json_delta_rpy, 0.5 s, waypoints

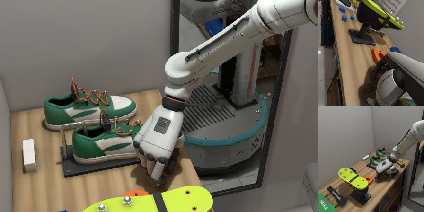R 557 -123 -1, 0 0 -100, 56 83 0, 5, tips 25 48 155, 25 86 157, 9 62 97, -14 57 87, -31 57 80. Base. Camera 624 727 918, -5 -78 -62, -100 6 0

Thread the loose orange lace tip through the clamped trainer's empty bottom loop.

{"arm": {"position": {"x": 0.9, "y": -0.5, "z": 25.3}, "rotation": {"roll": -0.5, "pitch": 0.1, "yaw": 0.0}, "grip": 0.03, "thumb": {"thumb_x": 0.0, "thumb_y": 0.5, "thumb_z": -0.9}, "index": {"index_x": 0.0, "index_y": -1.0, "index_z": 0.0}, "middle": {"middle_x": -0.5, "middle_y": -0.3, "middle_z": 8.9}, "ring": {"ring_x": 0.1, "ring_y": 0.0, "ring_z": 6.1}, "little": {"little_x": 1.0, "little_y": -1.0, "little_z": 4.0}}, "base": {"forward": 0.0, "left": -0.1, "turn_left": 0.0}}
